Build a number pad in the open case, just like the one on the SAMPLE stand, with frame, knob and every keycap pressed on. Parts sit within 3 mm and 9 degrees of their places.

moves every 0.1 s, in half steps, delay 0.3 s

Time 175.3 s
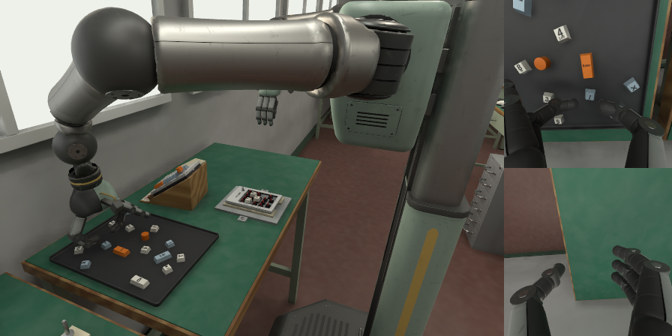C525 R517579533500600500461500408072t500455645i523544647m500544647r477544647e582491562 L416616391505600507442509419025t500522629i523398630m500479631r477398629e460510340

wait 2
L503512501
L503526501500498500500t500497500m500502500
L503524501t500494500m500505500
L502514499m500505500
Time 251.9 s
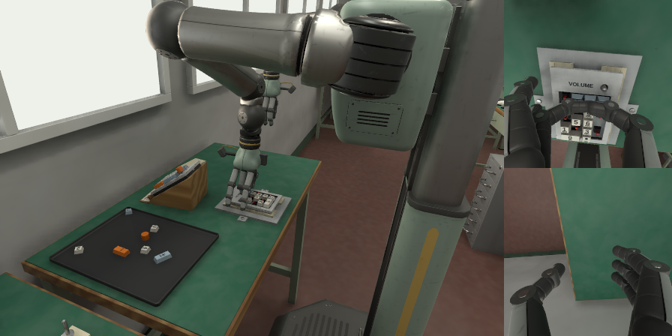C525 R517579533500600500461500408072t500455645i523544647m500544647r477544647e582490562 L498615447498600495539505592000t500508626i523421644m500496628r477420644e462504401

L422462414498492501500t500510501i500486490r500487491
L415474408498492501500r500492493e490470389
L413484409497494499500t500502499e497478390
L413492409497492499500e503486387
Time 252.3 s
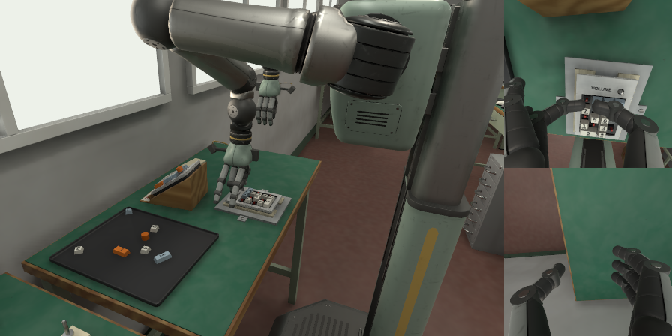C525 R517579534500600500461500408072t500455645i523544647m500544647r477544647e582490562 L490608438498600495537505593013t500517629i523404635m500486630r477406636e459498388

L412498407498492501500r500496496e509496395
L412502407498492501500r500496496e513502404
L412510407498492501500r500496496e515516412
L416518410498492501500r500496496e516532419
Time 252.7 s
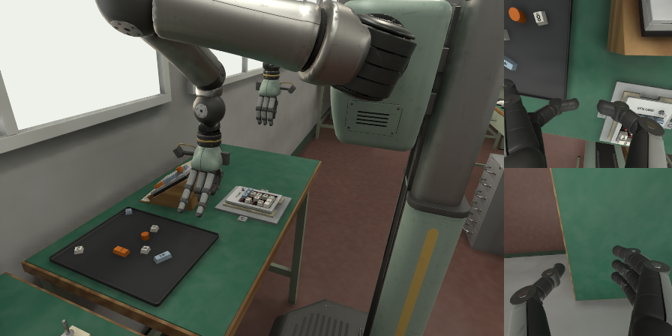C525 R517579534500600500461500408072t500455645i523544647m500544647r477544647e582491562 L471605419498600494531506595024t500522629i523398630m500480631r477401633e458493363

L421524416498494501500r500496496e514534437
L428532426498494501500r500496496e511538454
L449536445498494501500e507540468
L471534468
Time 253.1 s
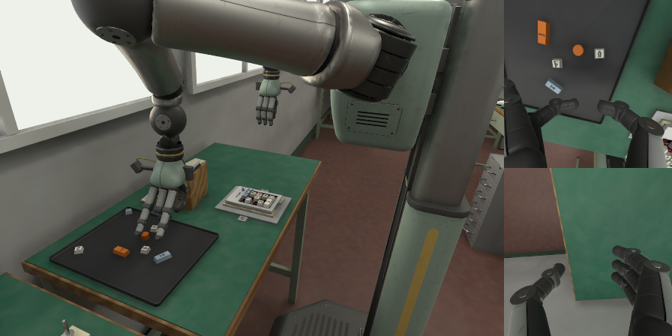C525 R517579533500600500461500408072t500455645i523544647m500544647r477544647e582491562 L451607399499600493526507596024t500522629i523398630m500480631r477401633e461496342

L488522486499498503500
Lr500496496
L503500501
hold
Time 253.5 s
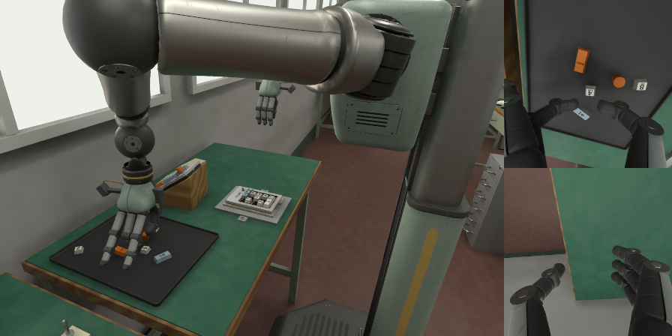C525 R517578533500600500461500408072t500455645i523544647m500544647r477544647e582490562 L439614387499600492522508597024t500522629i523398630m500480631r477402633e463504335

hold
Lr500496496
hold
L503498501
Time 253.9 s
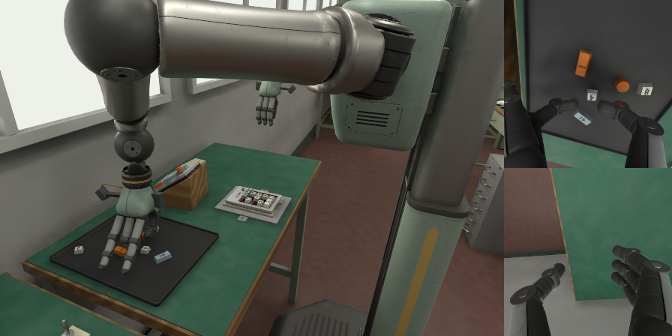C525 R517579533500600500461500408072t500455645i523544647m500544647r477544647e582490562 L439616386498600491522509597024t500522629i523398630m500480631r477402633e463504335

hold
Lr500496496
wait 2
L501512502
L501524502t500498500m500502500r500495496
L503522501t500495500m500506500
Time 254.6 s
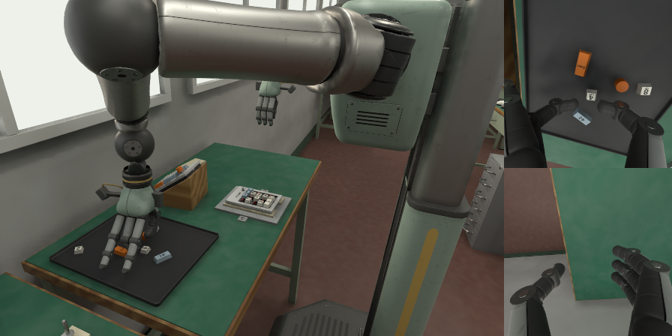C525 R517579533500600500461500408072t500455645i523544647m500544647r477544647e582490562 L439616387498600491522509597024t500522629i523398630m500480631r477402633e463504335

L502514499e498516501
L502508499t500496500m500506499r500497497e499512498
Lt500497500m500506499e499508503
Lt500497500m500505500
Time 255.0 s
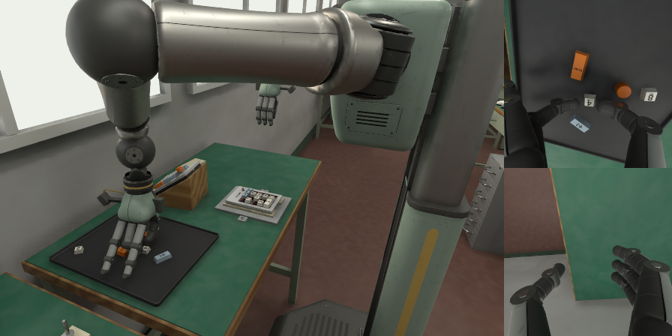C525 R517579533500600500461500408072t500455645i523544647m500544647r477544647e582490562 L439620387498600491522509597019t500519629i523398630m500483631r477400631e462506336

Lt500497500m500505500
Lt500501500m500501500
Lt500499499i500501500m500503498r500498498
Lt500498498i500503503m500505497r500501501
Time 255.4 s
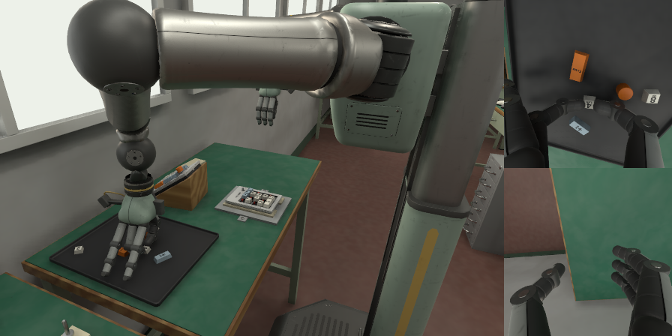C525 R517579533500600500461500408072t500455645i523544647m500544647r477544647e582491562 L439621387498600491522509597010t500516629i523398630m500489631r477400632e462508336

Li500505504m500504497r500503502
L502498499t500496498i500505504m500506497r500504503
L502496499t500495498i500506505r500506504
L502492499i500506505r500507505
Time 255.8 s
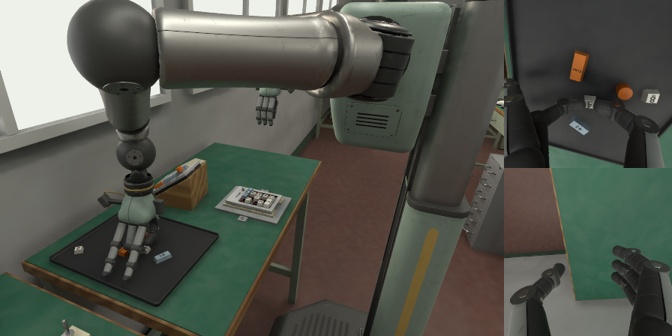C525 R517579533500600500461500408072t500455645i523544647m500544647r477544647e582491562 L439620387498600491522509597009t500516629i523401632m500490631r477401633e462508336

L504482500500498500500i500507505r500507504
L509472505500488500500i500504503m500507497r500507504
L528460520500460500500r500507504
L547454533500432500500m500507496r500507504
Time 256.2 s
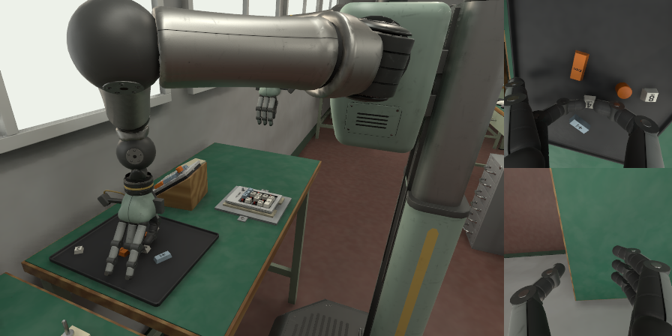C525 R517579533500600500461500408072t500455645i523544647m500544647r477544647e582491562 L439619387498600491522509597009t500516629i523407637m500489631r477409638e462508336

L559460542500418500500r500507504
L563470547500414500500e490482529
L566478548500414500500i500501500r500504502e489478537
L567482550500414500500e489490532
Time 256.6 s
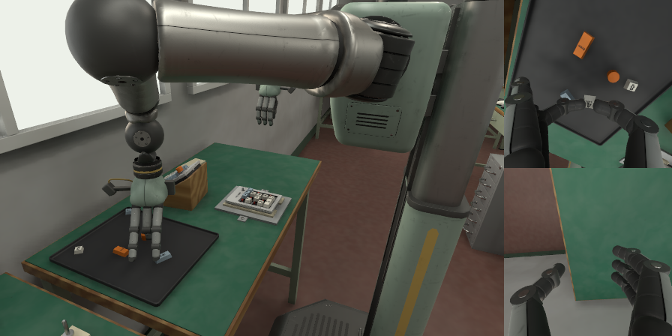C525 R517579533500600500461500408072t500455645i523544647m500544647r477544647e582491562 L446611392501600492486509599009t500516629i523411640m500489631r477417643e462506336

L568488547500414500500e490498529
L569490549500412500500i500504502e490490538
L569492549500414500500i500506503r500501500e490496538
L568494549500414500500e489506532
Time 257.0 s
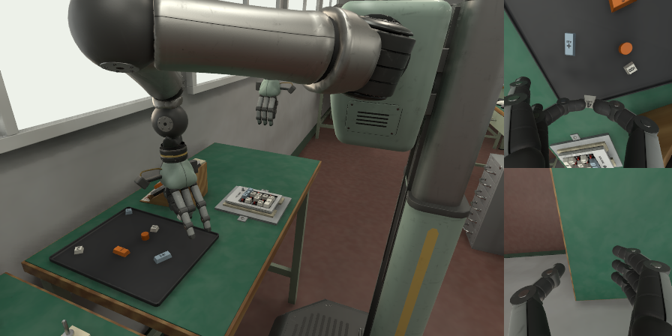C525 R517579533500600500461500408072t500455645i523544647m500544647r477544647e582491562 L461607403506600494429509570009t500516629i523412640m500489631r477421645e461503341

L568498547500414500500i500505503
L568498547501416502500i500505502
L570500548503414501500
L568502549503414501500
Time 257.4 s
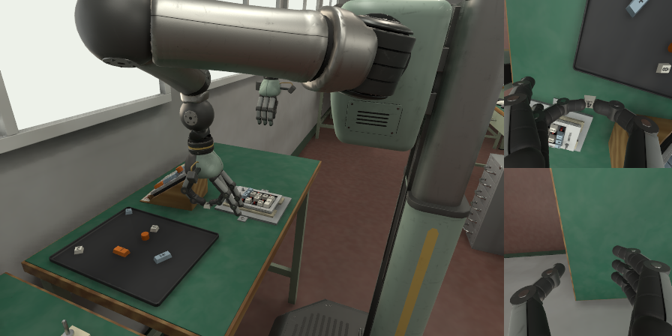C525 R517579533500600500461500408072t500455645i523544647m500544647r477544647e582490562 L475605414509600498401509513009t500516630i523417643m500489631r477422645e458502349

L568506549500414500500e491516567
L568508549500414500500
L562512545503422501500
L554516538503430501500
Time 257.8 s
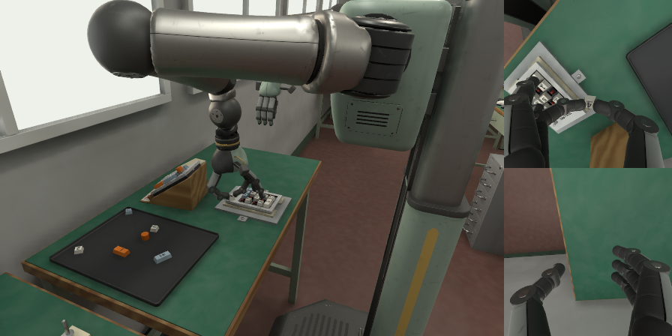C525 R517579533500600500461500408072t500455645i523544647m500544647r477544647e582490562 L490606425507600504413508451009t500516630i523422645m500490631r477422645e456507359

L536516523502448499500e503504552
L521516512502466499500e504486540
L508508503500484500500
hold
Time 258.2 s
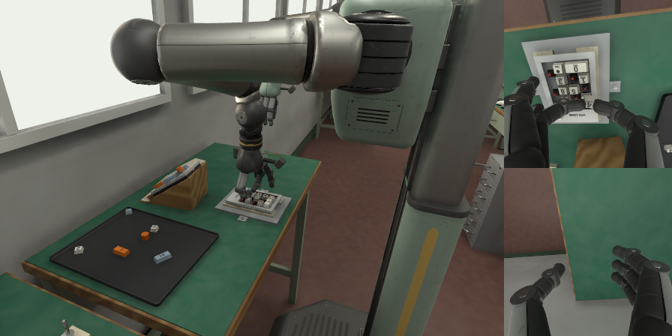C525 R517579534500600500461500408072t500455645i523544647m500544647r477544647e582490562 L503609435504600507451508413009t500516630i523422645m500490631r477422645e456512375

L501498497
hold
L501500497
L503504496
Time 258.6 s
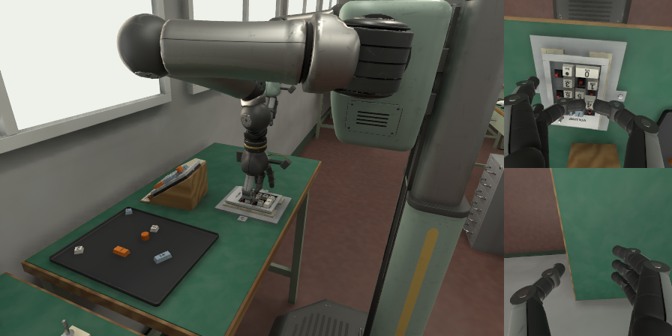C525 R517579534500600500461500408072t500455645i523544647m500544647r477544647e582491562 L504610436503600508461508408009t500516630i523422645m500490631r477422645e456510381

L504510494
L504514494
L501514497t500497498m500505497
L501508497t500499499m500502499
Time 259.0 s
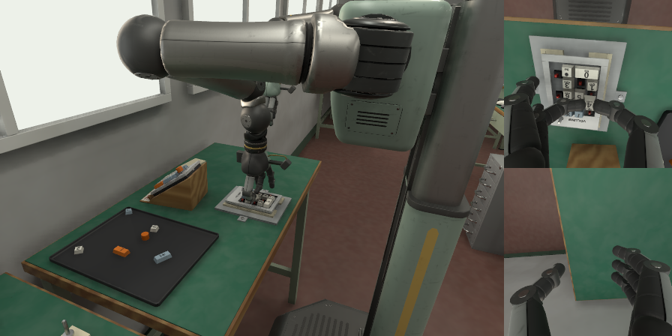C525 R517579534500600500461500408072t500455645i523544647m500544647r477544647e582491562 L504611436504600508461508408009t500516630i523422645m500490631r477422645e456511381

L501504497t500501500m500499500
hold
Lt500502500m500498500
Lt500503500i500489494m500495500r500489494
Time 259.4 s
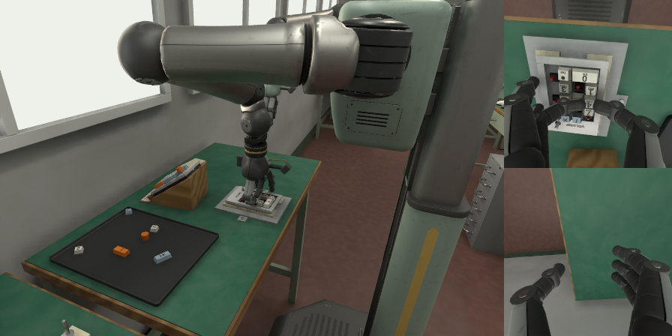C525 R517579534500600500461500408072t500455645i523544647m500544647r477544647e582491562 L505614435504600508461508408009t500516629i523422645m500490631r477422645e456513381

L502496499t500502500i500483491r500483491
L502492499t500500499i500484490r500483490
L501488497t500496500i500484488m500503500r500484488
L500486500496498502500t500493500m500505500
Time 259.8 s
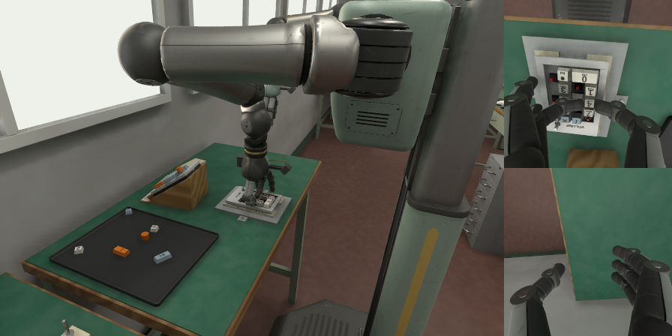C525 R517579534500600500461500408072t500455645i523544647m500544647r477544647e582491562 L505614435504600508461508408014t500518629i523417642m500487631r477418643e456513381

L501488502495498503500t500494500m500505500
L501492502t500495500m500505500
L501496497498500501500t500496500m500505500
Lm500505500
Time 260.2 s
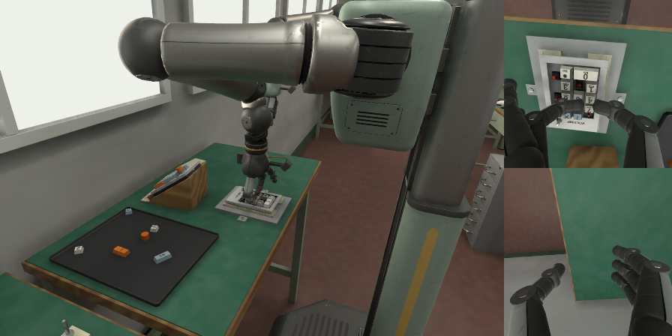C525 R517579533500600500461500408072t500455645i523544647m500544647r477544647e582491562 L505611436503600506462507408009t500515629i523399630m500488631r477400631e457512382

Lt500496500m500505500
Lt500495499
L502500499t500499499m500502499
L502504499t500498498i500502502m500505497r500501501
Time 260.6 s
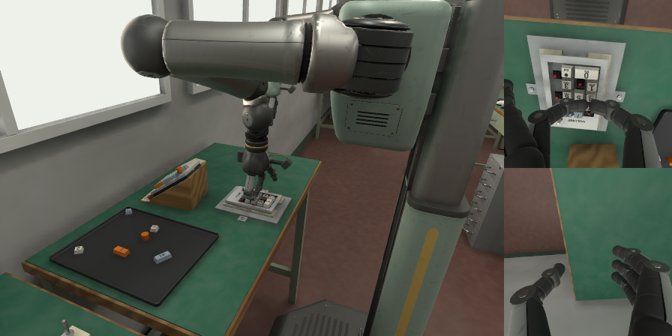C525 R517579534500600500461500408072t500455645i523544647m500544647r477544647e582491562 L504611436502600505462505408000t500511630i523398629m500493631r477398629e457510384

L501508497i500503503r500502502
L501512497i500504504r500503503
L501514497i500506505r500504504
L501516497i500506505r500505504
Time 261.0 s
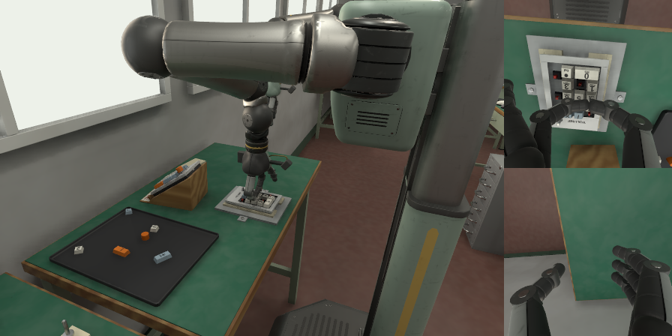C525 R517579534500600500461500408072t500455645i523544647m500544647r477544647e582491562 L504612436502600505462505408000t500509629i523398630m500495631r477398629e457511384

L501516497i500505504r500506505
L501518497t500496499i500505503m500506497r500506505
Li500506504m500507497r500507505
L501514497i500507504r500507505
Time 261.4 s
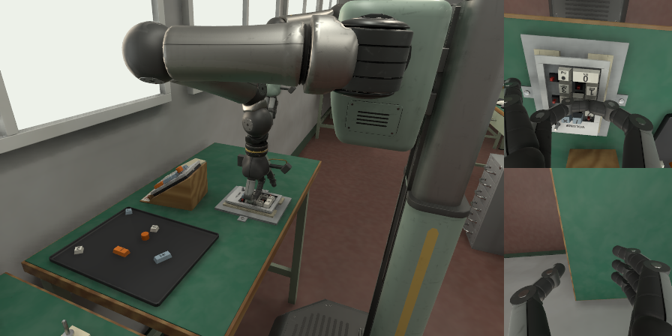C525 R517579533500600500461500408072t500455645i523544647m500544647r477544647e582490562 L505614436502600505462505408000t500509628i523404635m500495630r477403633e457513384

Li500507504
Li500507504r500506503
L496504491500502500500t500498501i500503502m500505499r500502501
L484490481500506500500t500505502i500493496m500496501r500494496
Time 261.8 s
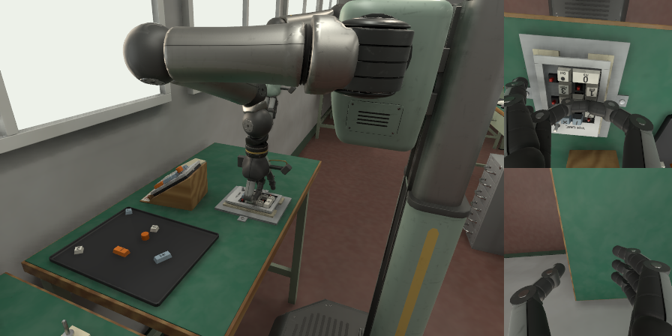C525 R517579534500600500461500408072t500455645i523544647m500544647r477544647e582490562 L504615436502600505462505408000t500508626i523411639m500495629r477410639e457514384

L464480458500526500500t500512503i500487491m500488501r500487491e492470439
L442472437501558497500t500513501i500487491m500485501r500487491
L428476422501582497500i500488491r500490492
L426484418501588497500r500494495
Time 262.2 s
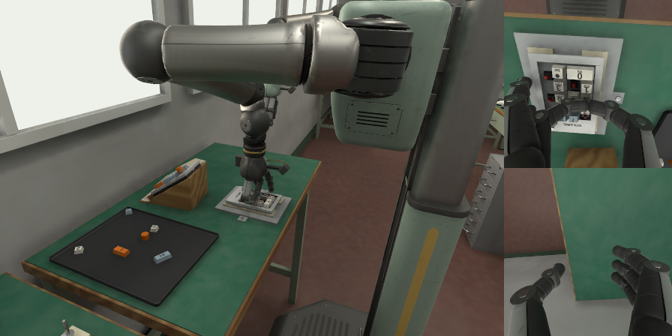C525 R517579534500600500461500408072t500455645i523544647m500544647r477544647e582491562 L502613434502600504458505410000t500510628i523412640m500494630r477410639e457513382

L425490419499588498500
L424494422499588498500e520478405
L423500420499590498500e523478420
L425502421499590498500e523482433
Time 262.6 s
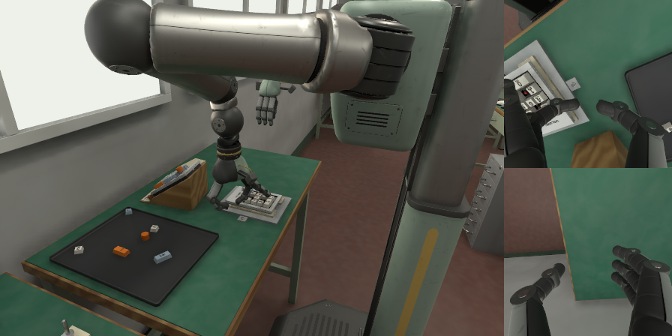C525 R517578533500600500461500408072t500455645i523544647m500544647r477544647e582491562 L486609417506600503415507448023t500521629i523398630m500480631r477398630e457505357

L425506421499588498500e522490445
L425508421499588498500e520494455
L430512425499584498500e517504458
L436516433500578500500e515516466
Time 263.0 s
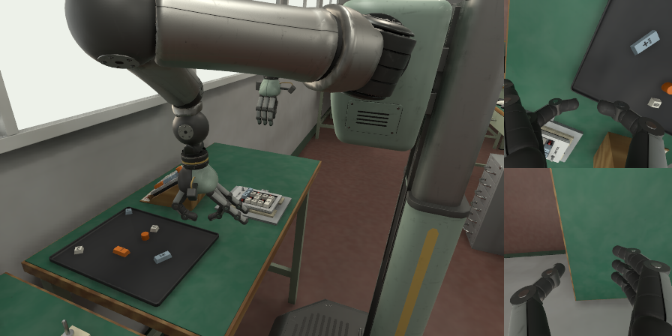C525 R517579533500600500461500408072t500455645i523544647m500544647r477544647e582490562 L469609400508600499401508513024t500522629i523397629m500480631r477397629e462501339

L449520447498564501500e508516480
L471520468498544501500e501516497
L486514485498526501500e499516498
L496506493e499508498
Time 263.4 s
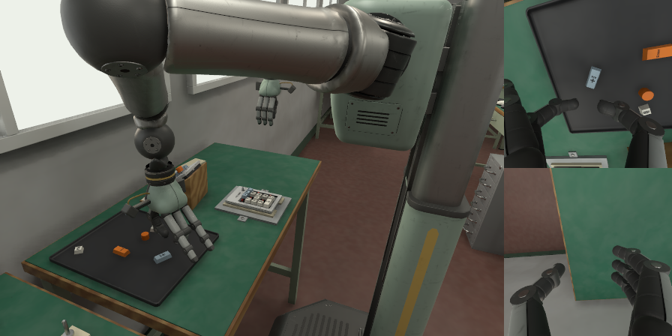C525 R517579533500600500461500408072t500455645i523544647m500544647r477544647e582490562 L454613384507600495426508566024t500522629i523397629m500480631r477397629e466502328

hold
hold
hold
L502510499
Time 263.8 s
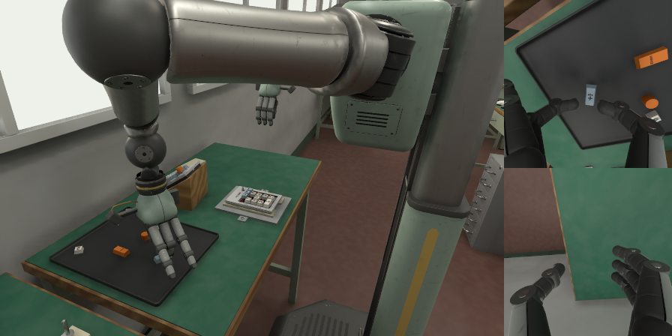C525 R517579533500600500461500408072t500455645i523544647m500544647r477544647e582491562 L451616381506600493437509578024t500522629i523397629m500480631r477397629e467505327

L502522499500498500500t500497500m500502500
L502522499t500493500m500506500
L502514499t500494500e498516501
L500506500m500506500
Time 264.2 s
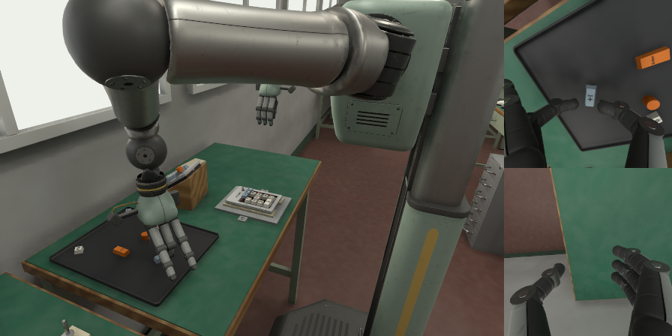C525 R517579533500600500461500408072t500455645i523544647m500544647r477544647e582490562 L451617381505600493437509577024t500522629i523397629m500480631r477397629e467505327

Lt500497500m500506499
Lm500506500
L502498499t500497500m500505500
Lt500499500m500502500
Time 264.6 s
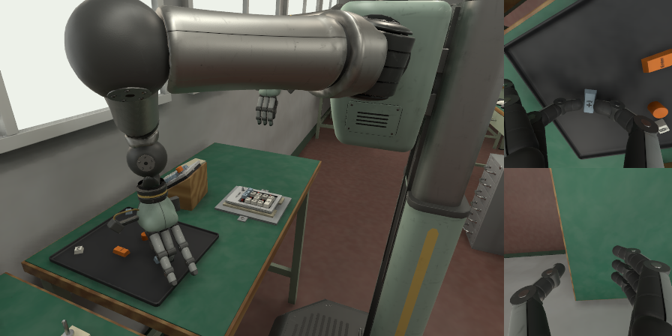C525 R517579533500600500461500408072t500455645i523544647m500544647r477544647e582491562 L451620381506600493437509577013t500516629i523397629m500486631r477397629e466508328

Lt500499499i500501501m500503498
Lt500497497i500504503m500506496r500504503
Li500508506r500507506
Lt500495497m500507496
L502498499i500506505r500506505
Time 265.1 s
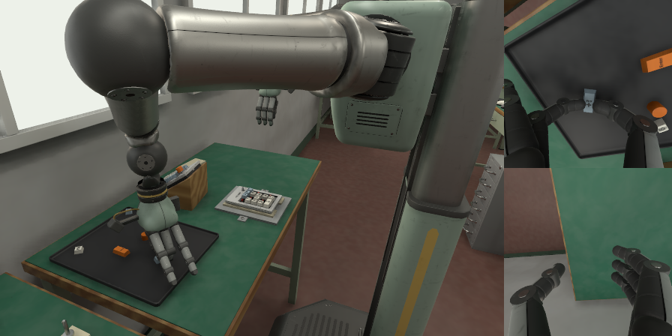C525 R517579533500600500461500408072t500455645i523544647m500544647r477544647e582491562 L451620381506600493437509577008t500515630i523397629m500489631r477397629e466508328

L503492501i500507504r500506505
L506478504500498500500i500507504r500507505
L513464514500490500500i500507504
L535454539500464500500i500507504
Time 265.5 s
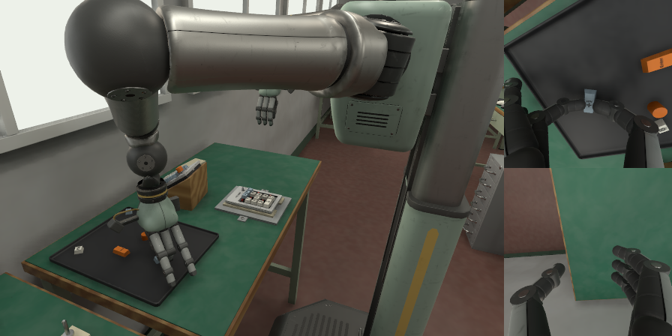C525 R517579533500600500461500408072t500455645i523544647m500544647r477544647e582491562 L451620381506600493437509577008t500516629i523405635m500489631r477404635e466508328

L556450564500438500500
L569458582501426502500i500506503
L572470587500424500500i500506503e475494557
L574480586500424500500e473496567
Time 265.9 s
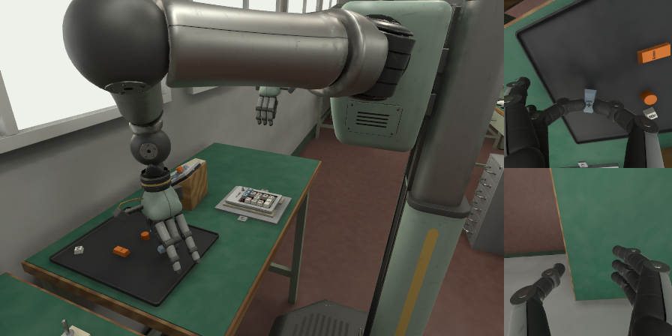C525 R517579533500600500461500408072t500455645i523544647m500544647r477544647e582491562 L455613385506600494428509569008t500516629i523413640m500489631r477413641e466506328

L574486588500424500500e473504571
L574490586500424500500e475510581
L574492588502424499500e479512584
L577496589503424501500e482512596
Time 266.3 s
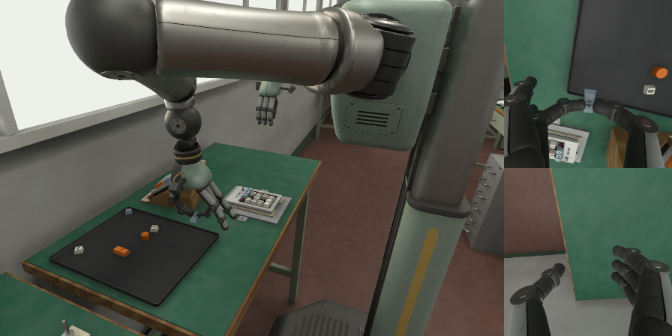C525 R517579533500600500461500408072t500455645i523544647m500544647r477544647e582490562 L468606401508600498404508526008t500516629i523419643m500489631r477414642e461504339

L575500586501424502500
L574502588503424501500e495512612
L574508586502424499500e505502620
Re497498499 L566512577502430499500e511504613
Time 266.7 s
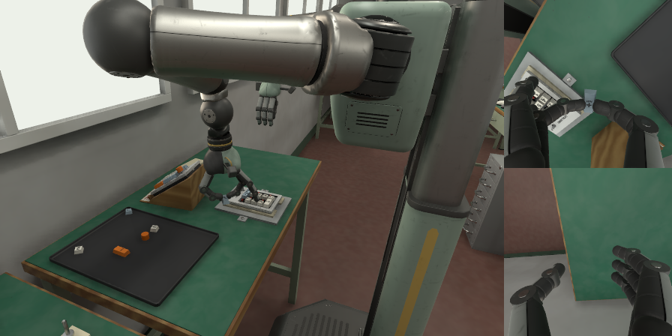C525 R517579533500600500461500408072t500455645i523544647m500544647r477544647e582491562 L486605423508600503407508464008t500516629i523421644m500489631r477414642e456507358

L559514567503438501500
L541516547503454501500
L526518525502470499500
L510510511502486499500
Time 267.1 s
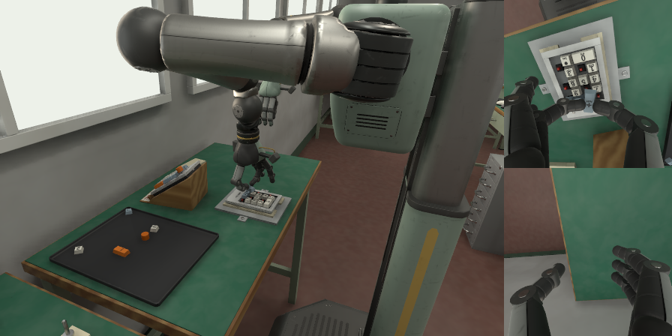C525 R517579534500600500461500408072t500455645i523544647m500544647r477544647e582491562 L500606440506600506435508424008t500516629i523421644m500489631r477414642e457508384

hold
hold
hold
hold
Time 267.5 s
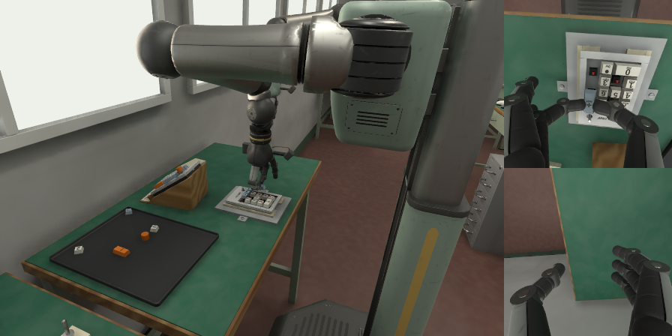C525 R517579534500600500461500408072t500455645i523544647m500544647r477544647e582490562 L508610450503600508461509408008t500516629i523421644m500489631r477414642e459512394

hold
L500498496
hold
hold
hold
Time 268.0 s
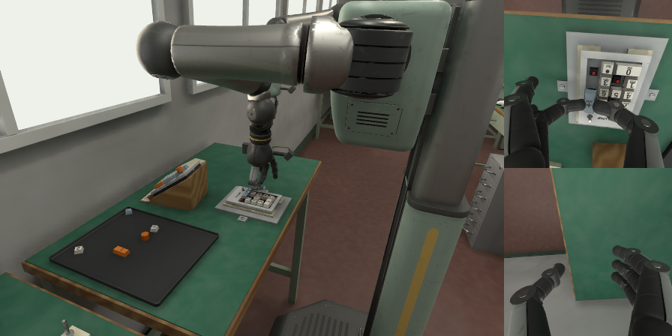C525 R517579534500600500461500408072t500455645i523544647m500544647r477544647e582490562 L508610450504600508461509408008t500516629i523421644m500489631r477414642e459513394

L500504496
L500510496
L500514496
L501514497t500497499i500501501m500506497r500498499
L501508497t500499500i500501500m500502499r500499500
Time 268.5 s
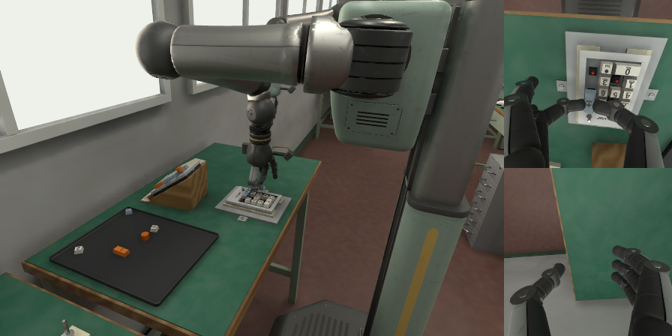C525 R517579534500600500461500408072t500455645i523544647m500544647r477544647e582490562 L508610450504600508461509408008t500516629i523421644m500489631r477414642e459513394

L502504499t500501500i500500499m500499500
Li500499500
Lt500501500i500499500m500498500
Lt500503500i500491496m500495500r500493496
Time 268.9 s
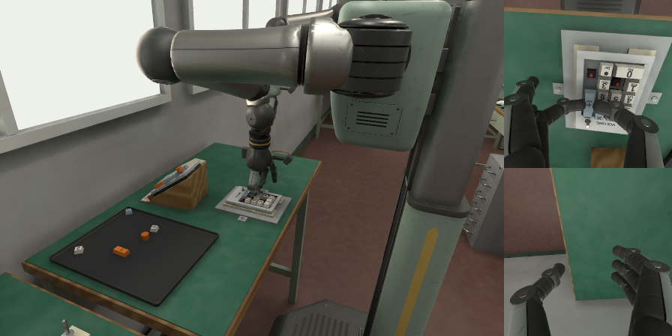C525 R517579534500600500461500408072t500455645i523544647m500544647r477544647e582490562 L507613449504600508461509408008t500516630i523422645m500490631r477413641e459515393

L501496497t500502500i500485491r500494496
L501492497t500501500i500484490r500489492
L501490497t500496500i500483488m500503500r500487489
L502488499496498502500t500493500m500505500r500489491e503478516
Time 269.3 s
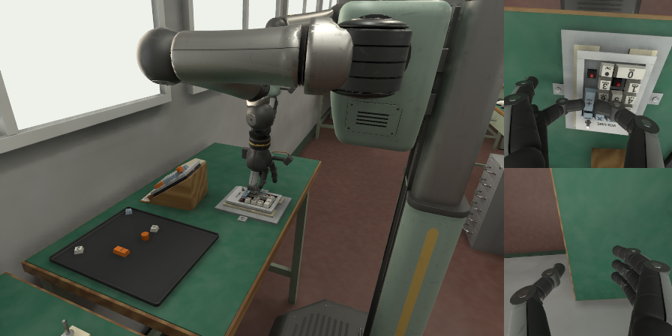C525 R517579534500600500461500408072t500455645i523544647m500544647r477544647e582490562 L508613449504600508461509408011t500517629i523420644m500488631r477413642e459515394

L503488501493498504500m500505500e510474530
Lm500505500e505484520
Lt500496500m500505500
Lt500496500m500505500
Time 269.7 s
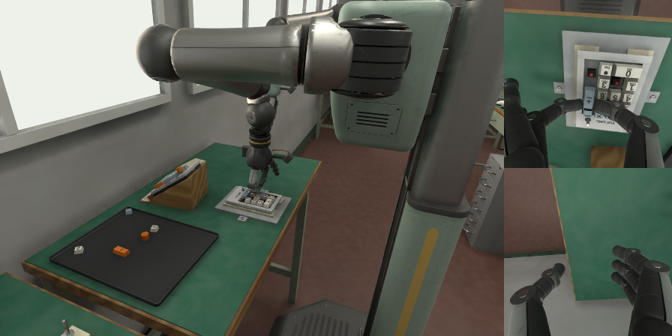C525 R517579534500600500461500408072t500455645i523544647m500544647r477544647e582490562 L508612449503600508461509408013t500516629i523402633m500486631r477402633e459513395

Lt500496499m500505499
Lt500495499
L502504499t500498498i500501501m500504498r500501501
L502512499i500503503r500503503
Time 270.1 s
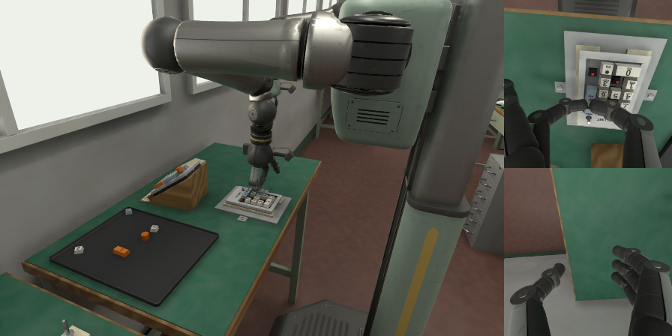C525 R517579534500600500461500408072t500455645i523544647m500544647r477544647e582490562 L508611450502600505462505408000t500510630i523398630m500493631r477397629e460511397

L502516499i500505504m500504498r500505504
L501514497m500504498r500505504
L501516497t500498499i500503503
L501518497t500498499i500504503m500505498r500505503
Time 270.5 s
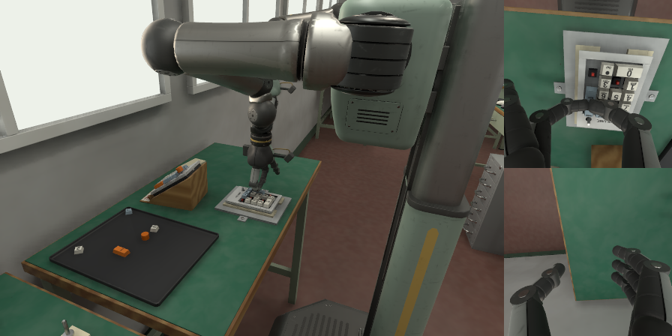C525 R517579534500600500461500408072t500455645i523544647m500544647r477544647e582490562 L508612450502600505462505408000t500509629i523398630m500494631r477398630e460512398

L501516497t500496499i500506505m500506497r500506505
L501514497i500507505r500507505
Li500507505r500507504
Li500504503r500506504
